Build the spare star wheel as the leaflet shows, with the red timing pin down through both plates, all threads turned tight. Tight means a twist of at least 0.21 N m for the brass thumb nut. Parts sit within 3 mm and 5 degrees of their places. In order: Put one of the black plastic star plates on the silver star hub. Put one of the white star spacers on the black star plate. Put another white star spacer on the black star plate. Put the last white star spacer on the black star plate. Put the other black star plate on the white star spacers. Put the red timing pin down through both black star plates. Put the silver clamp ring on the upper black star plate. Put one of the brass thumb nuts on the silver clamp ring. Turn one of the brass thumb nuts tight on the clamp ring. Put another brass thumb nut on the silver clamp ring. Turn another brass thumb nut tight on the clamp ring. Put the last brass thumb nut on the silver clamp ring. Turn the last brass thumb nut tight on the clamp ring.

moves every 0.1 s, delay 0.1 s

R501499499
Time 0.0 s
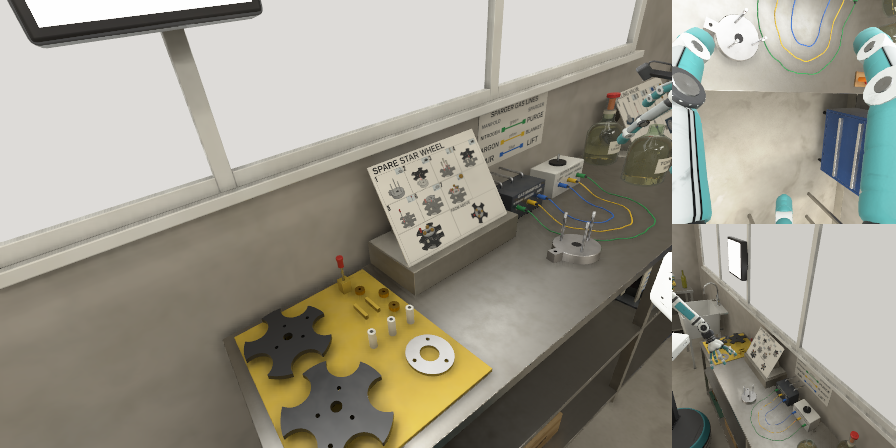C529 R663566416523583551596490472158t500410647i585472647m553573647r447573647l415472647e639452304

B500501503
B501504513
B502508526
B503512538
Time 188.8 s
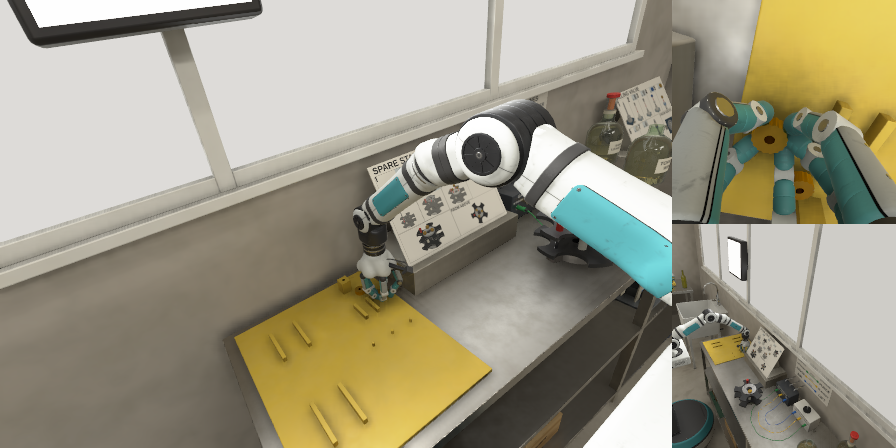C529 R507661431500600500400500508017t500473648i513496648m505507646r492512648l471491648e555540362

Rt500509495r503495499
Rt500509494l511503495
hold
hold
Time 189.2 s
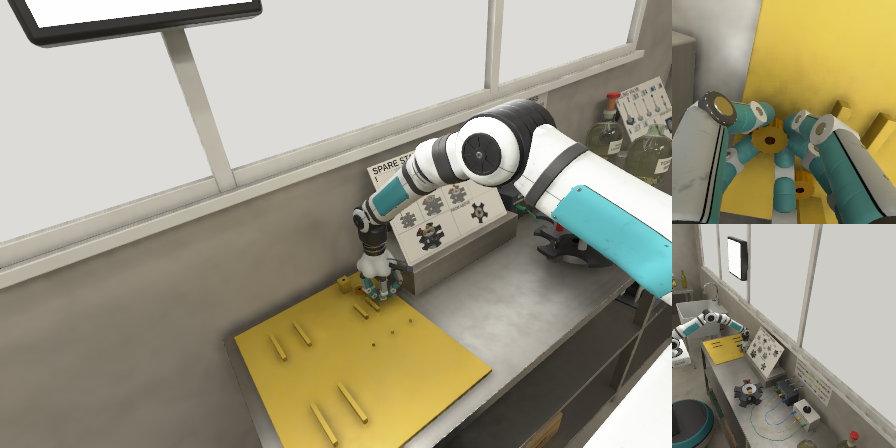C529 R507661432499600500400499508016t500473646i512497648m505506646r492511649l472491648e555540362

R501493499
R501485499
R501475499
R502470499
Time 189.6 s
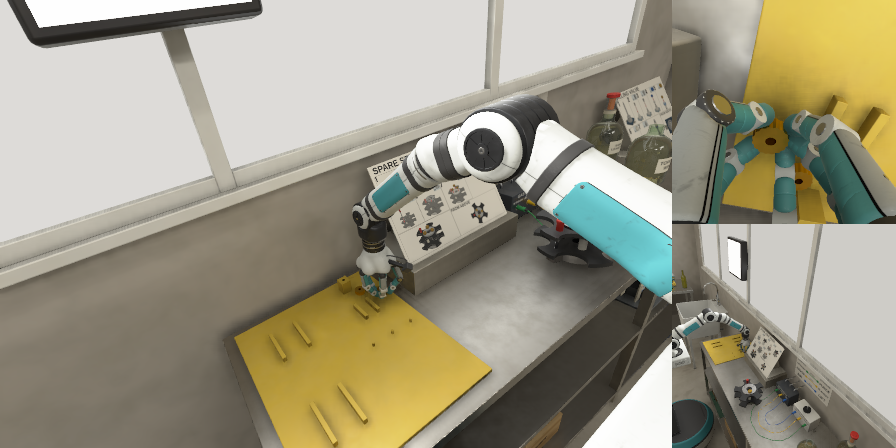C529 R507657431499600500400499508017t500474645i512497648m505506646r493512649l472492647e555538361

R501471500
R501475500
R501481500
R501488500
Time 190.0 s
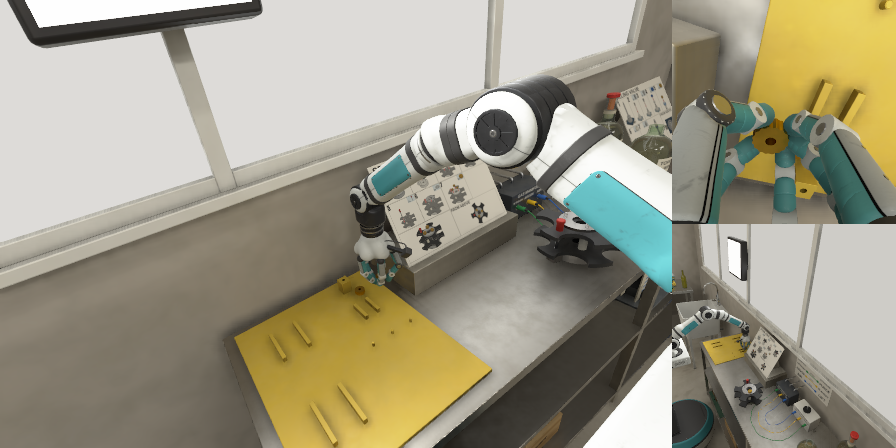C529 R507646431499600500400499508017t500474645i512497648m505506646r493512650l472492647e557532358

R501494500
hold
hold
R511496494502498500500
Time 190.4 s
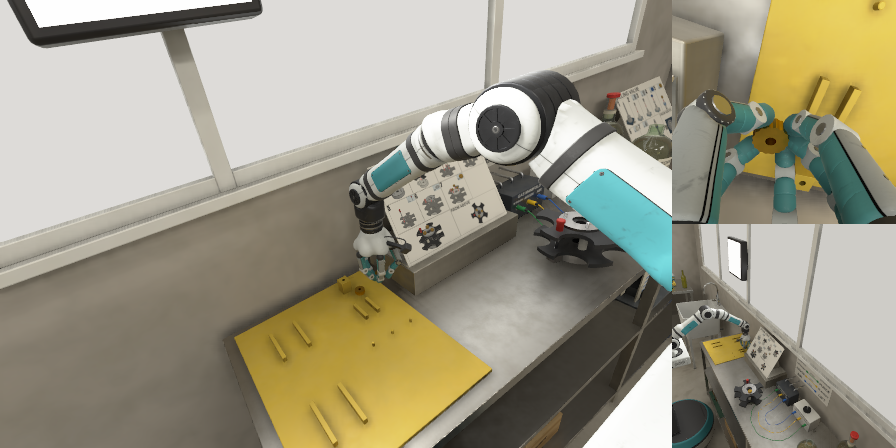C529 R507644431499600500400499508017t500474645i512497648m505506646r493512650l472492647e558531358

R523493489504496501500
R535489484506493502500
R544488481507491502500
R549487480508490502500
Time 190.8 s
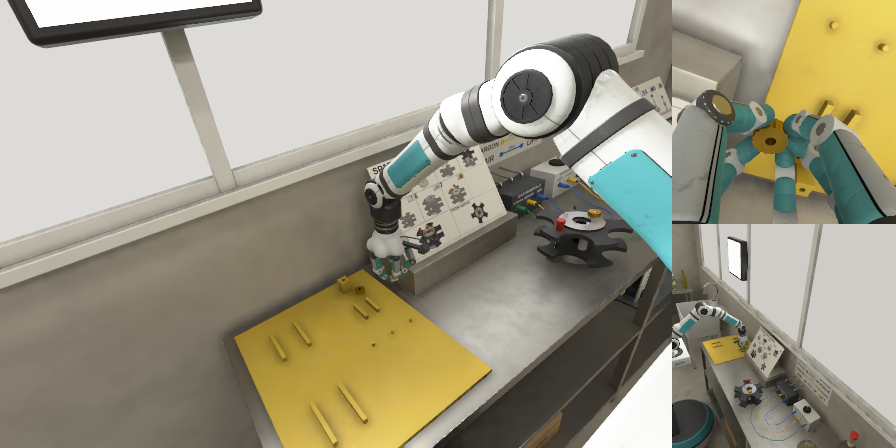C529 R518641426497600507400497500017t500474645i512497648m505506646r493512650l472492647e563522353

R550487481508490502500
R551488483507491501500
R551488486506491500500
R551488489506491498500
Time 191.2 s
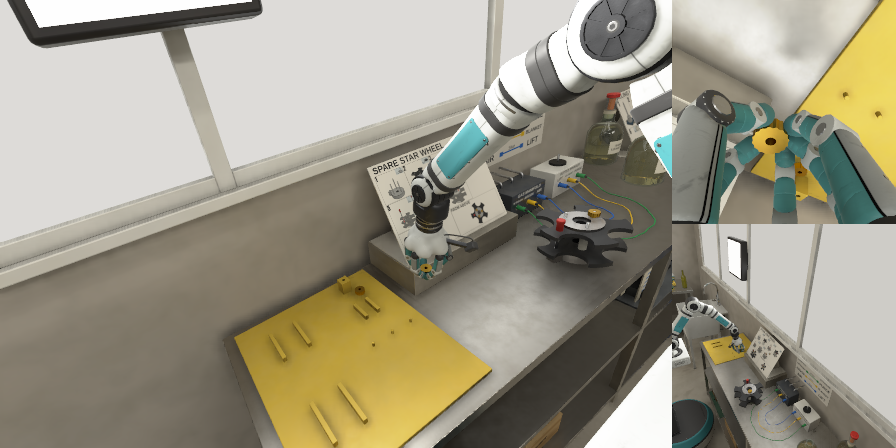C529 R542635419493598518401496483017t500474645i512497648m505506646r493512650l472492647e579505339

R551488492506491498500
R552488495505492497500
R552488498505492496500
R552489502504492495500
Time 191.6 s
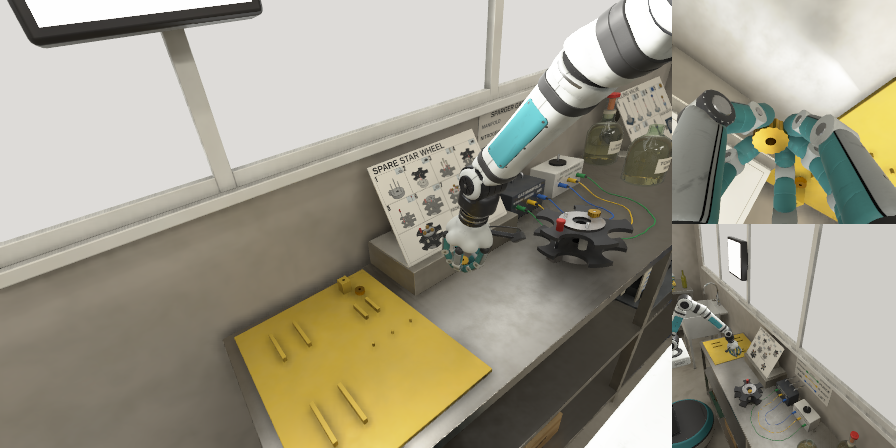C529 R561631417493597525404500472017t500474645i512497648m505506646r493512650l472492647e587500332

R552490504503493495500
R552490507502492495500
R552490509501492495500
R551491512500492495500
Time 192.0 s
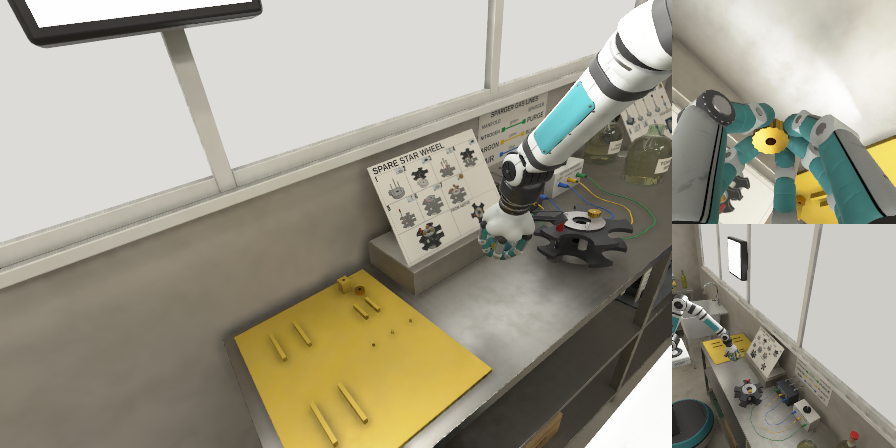C529 R584627419496596528408508461017t500474645i512497648m505506646r493512650l472492647e595497328

R551492514499492495500
R550492516498491495500
R549493518497491495500
R548494521496491495500
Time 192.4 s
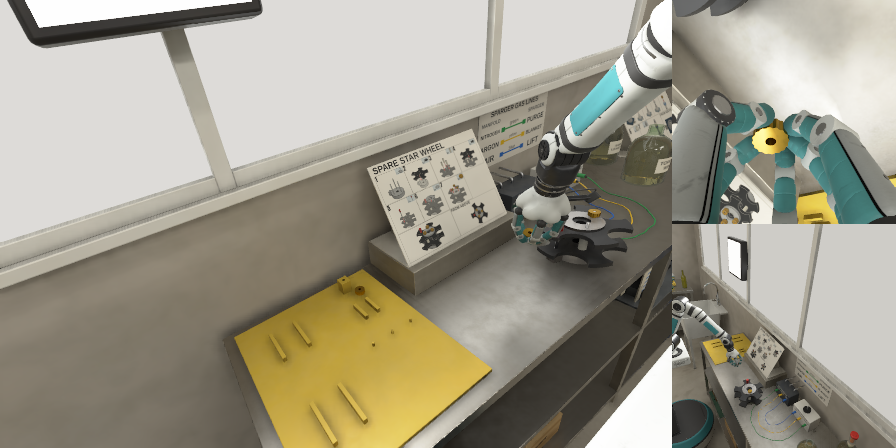C529 R608623427499597525416513447017t500474645i512497648m505506646r493512650l472492647e602499332

R547494524495491496500
R545494527494490498500
R544495530493489499500
R541496533492489500500
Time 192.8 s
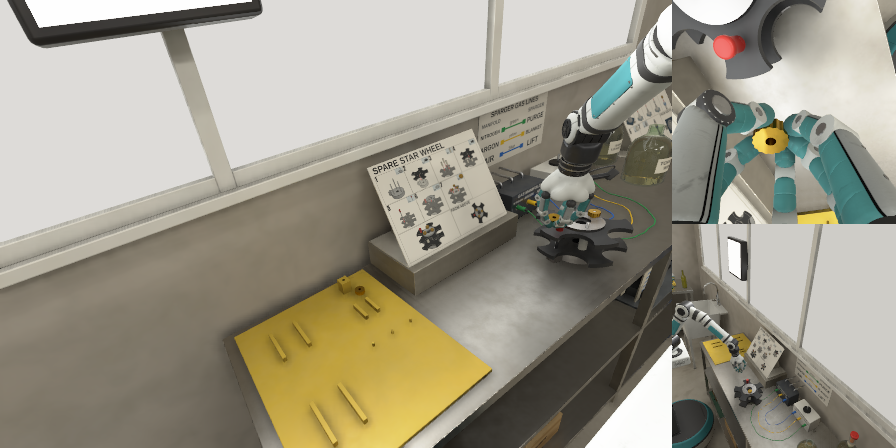C529 R626621437500599517424511436017t500474645i512497648m505506646r493512650l472492647e608503340

R538497535491489501500
R533498534491490502500
R528498532492490502500
R525499529492491502500
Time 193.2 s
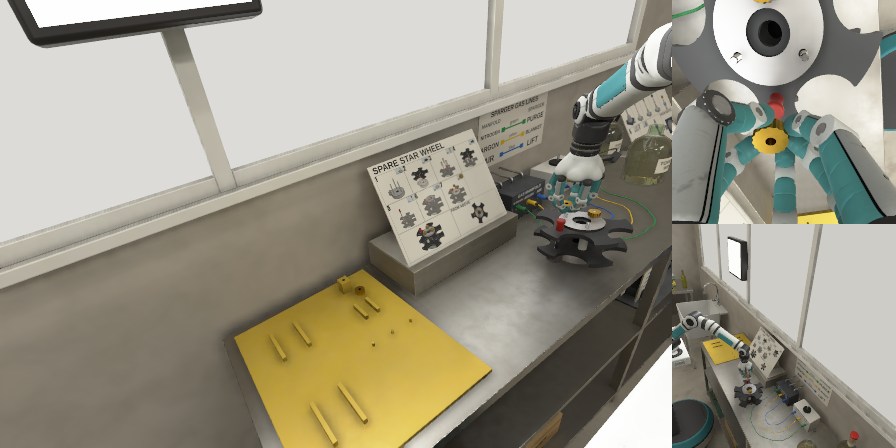C529 R641621451495600503435499424017t500474645i512497648m505506646r493512650l472492647e617517357

R522502526493492502500
R518507521495494501500
R510509511498497500500
R503507503500499500500
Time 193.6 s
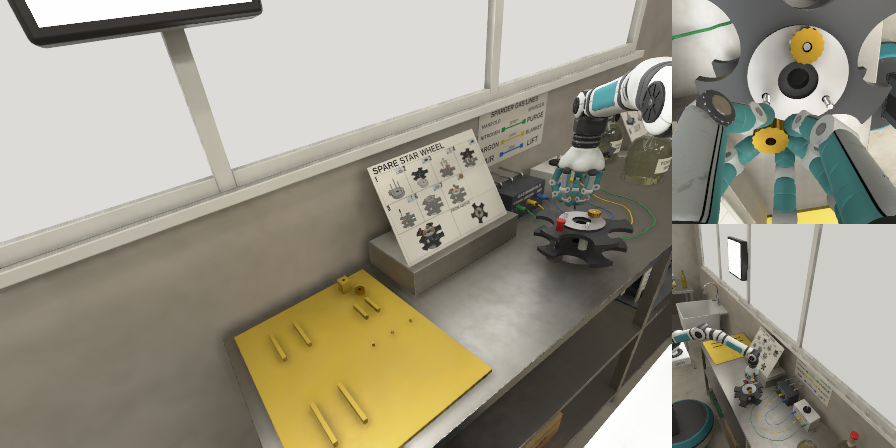C529 R650624462493599492444489418017t500474645i512497648m505506646r493512650l472492647e623538371

R500502500
hold
hold
hold
hold
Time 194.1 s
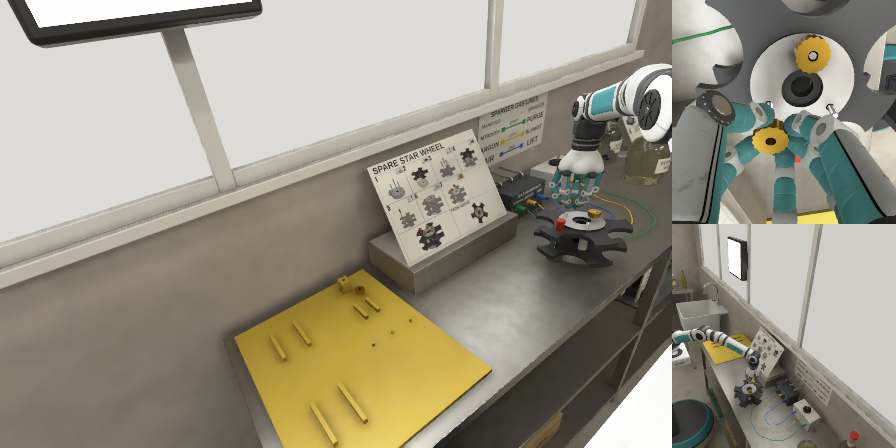C529 R650625462493599492445490417017t500474645i512497648m505506646r493512650l472492647e624541372

hold
R499498498
R498498497
hold
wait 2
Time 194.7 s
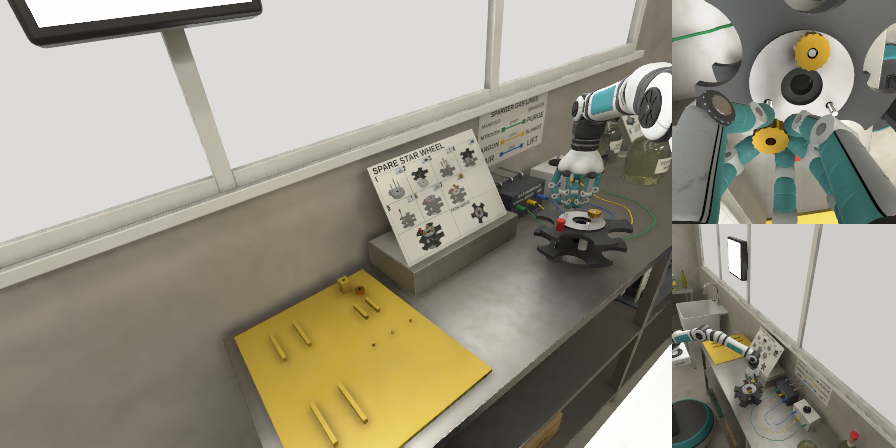C529 R650625462493599492445490417017t500474645i512497648m505506646r493512650l472492647e624540372

R500499499
R500501499
R500503499
R500504499
R500504500
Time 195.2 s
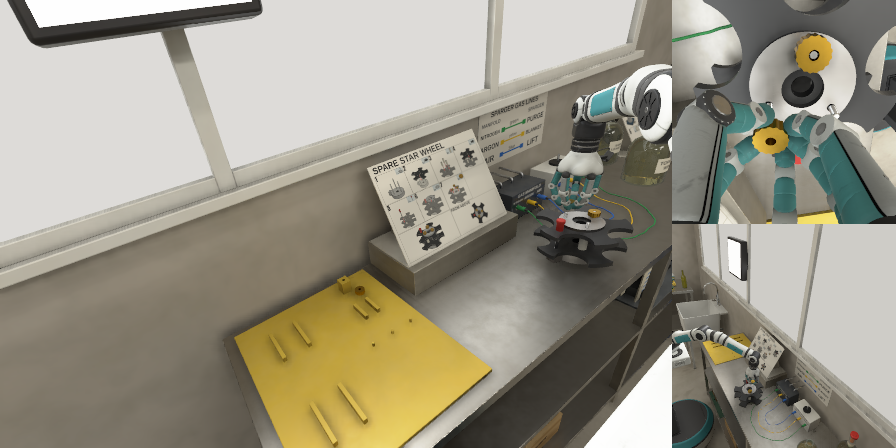C529 R650627462493599492445490417017t500474645i512497648m505506646r493512650l472492647e624540372

R500504500500499500500
R499504500
R499504499
R500504499
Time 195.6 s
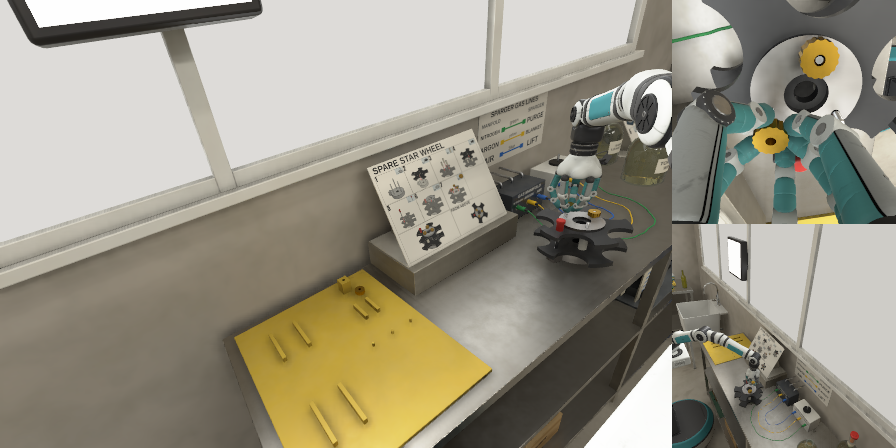C529 R650629463493599492445489417017t500474645i512497648m505506646r493512650l472492647e624542373

R500504499
R500504499
R500504498
R500504498
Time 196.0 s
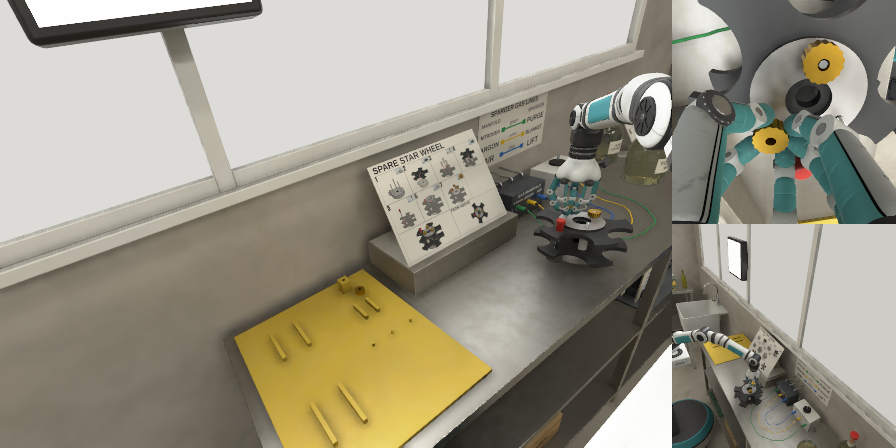C529 R650632463493599492445489417017t500474645i512497648m505506646r493512650l472492647e624543374

R500504499
R500504499
R500504499500500500500
R500503498
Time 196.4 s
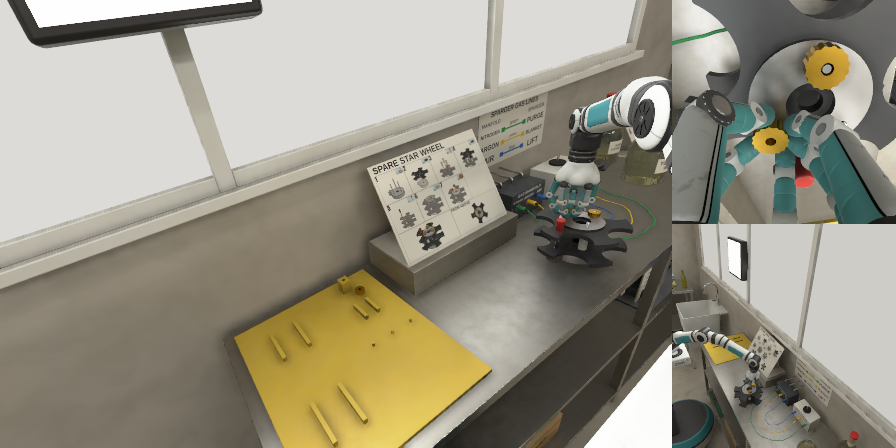C529 R650634463493599492445489417016t500474645i512497648m505506646r493512650l472492647e624544374

R500501499
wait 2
Rt500499502i497500499m498498499r501496499l502500500
R499501500501499499500t500500501i500500499m499499500r500499500l501500500
R499501501502499498500t500500499i501500500m499500500r500501500l499500500
